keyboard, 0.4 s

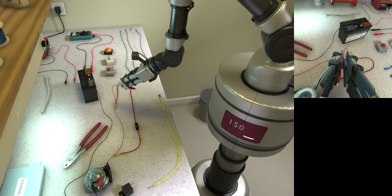R -89 604 758, -72 67 21, 27 0 96, 10. Camera 751, 0 68 74, 100 0 0

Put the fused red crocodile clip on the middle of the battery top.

> a54 r14 w21 q16 j1 x10
